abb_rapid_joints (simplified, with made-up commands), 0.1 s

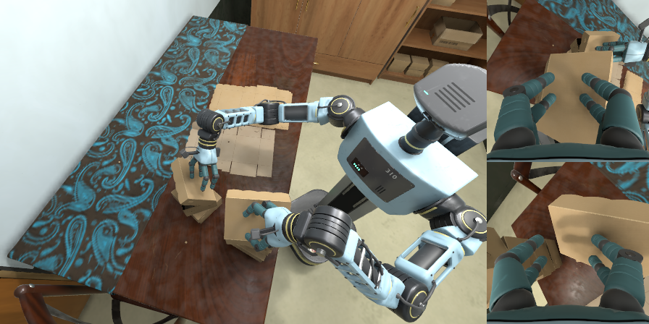R joints 57 44 -27 81 -107 88 -76, 623 -287 249, 44 41 -80, 17 -91 -37, 68, tips 19 -42 131, 19 42 131, -19 42 131, -19 -42 131. L joints 87 9 -45 76 70 -96 131, 565 -35 397, 34 -48 -81, -36 -86 36, 38, tips 19 27 131, 19 -27 131, -19 -27 131, -19 27 131. Torso joints 665. Camera 668 71 961, -26 -43 -86, -87 49 2
T_ROB_R: MoveAbsJ [57.5,44.4,-26.9,81.1,-106.6,87.7,-75.8], v10, fine, tool0;
T_ROB_R: g_MoveTo 67.6;
T_ROB_R: Set_thumb [18.6,-42.3,131.2];
T_ROB_R: Set_index [18.6,41.5,131.1];
T_ROB_R: Set_middle [-18.6,41.6,131.1];
T_ROB_R: Set_ring [-18.6,-42.1,131.0];
T_ROB_L: MoveAbsJ [87.3,8.9,-45.2,75.7,70.4,-95.7,131.3], v10, fine, tool0;
T_ROB_L: g_MoveTo 37.9;
T_ROB_L: Set_thumb [18.6,27.3,131.0];
T_ROB_L: Set_index [18.6,-26.8,131.3];
T_ROB_L: Set_middle [-18.6,-26.8,131.3];
T_ROB_L: Set_ring [-18.6,26.8,131.2];
Set_torso [665.0];

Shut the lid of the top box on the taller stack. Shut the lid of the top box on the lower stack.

T_ROB_R: MoveAbsJ [57.8,41.4,-28.9,73.6,-108.7,83.3,-80.8], v300, fine, tool0;
T_ROB_R: g_MoveTo 68.5;
T_ROB_R: Set_thumb [18.6,-42.3,130.7];
T_ROB_R: Set_index [18.6,42.6,130.7];
T_ROB_R: Set_middle [-18.6,42.6,130.7];
T_ROB_R: Set_ring [-18.6,-42.6,130.7];
T_ROB_L: MoveAbsJ [83.2,9.0,-47.9,81.6,68.9,-93.1,135.4], v300, fine, tool0;
T_ROB_L: g_MoveTo 38.5;
T_ROB_L: Set_thumb [18.6,26.8,130.4];
T_ROB_L: Set_index [18.6,-26.7,131.1];
T_ROB_L: Set_middle [-18.6,-26.7,131.1];
T_ROB_L: Set_ring [-18.6,26.7,131.1];
